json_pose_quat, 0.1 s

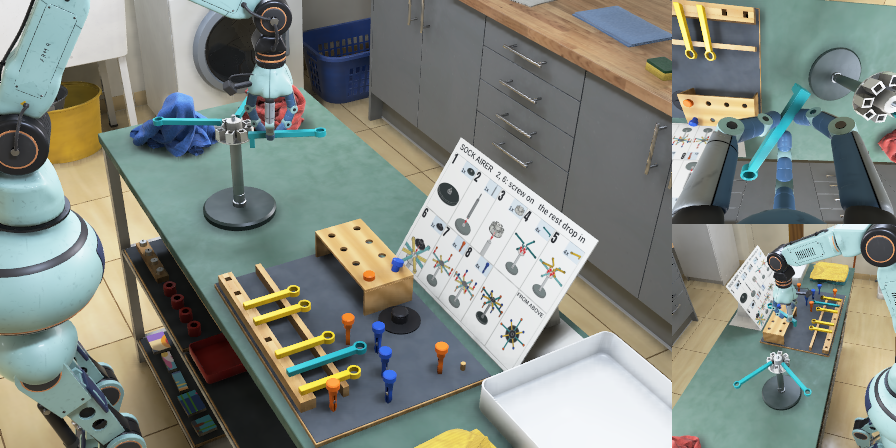R 462 -117 293, -4 1 -100, 44 90 -1, 19, tips 0 -13 146, 16 11 146, -17 11 146. Base. Camera -159 -1608 1158, 38 73 -56, 89 -46 0
{"arm": {"position": [0.462, -0.117, 0.293], "rotation": [0.020, -0.225, -0.974, -0.001], "gripper": 0.019, "thumb": [0.000, -0.013, 0.146], "index": [0.016, 0.011, 0.146], "middle": [-0.017, 0.011, 0.146]}, "base": [0.000, 0.000, 0.000]}

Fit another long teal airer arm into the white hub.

{"arm": {"position": [0.484, -0.062, 0.300], "rotation": [0.018, -0.259, -0.966, -0.006], "gripper": 0.005, "thumb": [0.000, -0.003, 0.141], "index": [0.015, 0.004, 0.144], "middle": [-0.014, 0.003, 0.144]}}
